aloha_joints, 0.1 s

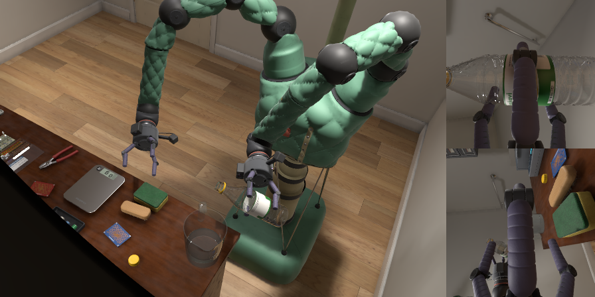R joints 49 42 40 71 92 71 -110, 568 -348 124, 83 56 -9, 22 -46 -86, 102. L joints -26 43 61 74 -132 98 38, 571 35 216, 91 41 2, -21 50 -84, 82. Torso joints 273. Camera 1156 185 1034, -63 -29 -72, -49 87 8
[-0.452, 0.755, 1.056, 1.295, -2.302, 1.707, 0.658, 0.81, 0.850, 0.737, 0.696, 1.241, 1.605, 1.244, -1.912, 1.00, 0.273]

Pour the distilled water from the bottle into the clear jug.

[-0.402, 0.774, 1.124, 1.255, -2.408, 1.720, 1.034, 0.72, 0.799, 0.670, 0.815, 1.353, 1.693, 1.239, -2.081, 1.00, 0.273]
